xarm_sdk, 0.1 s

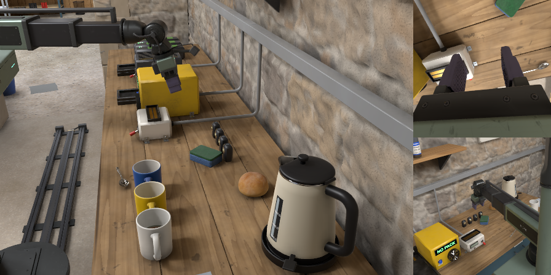R 722 -195 232, 26 -7 -96, -11 -99 4, 54. Base. Camera 579 -1468 667, 17 88 -44, 98 -20 -2
arm.set_servo_cartesian([721.6, -195.0, 231.9, 177.3, -15.4, -5.7])
arm.set_gripper_position(488)
base.move(0.0, 0.0, 0.0)

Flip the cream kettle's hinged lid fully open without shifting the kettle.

arm.set_servo_cartesian([769.8, -197.2, 239.5, 177.4, -22.5, -8.3])
arm.set_gripper_position(470)
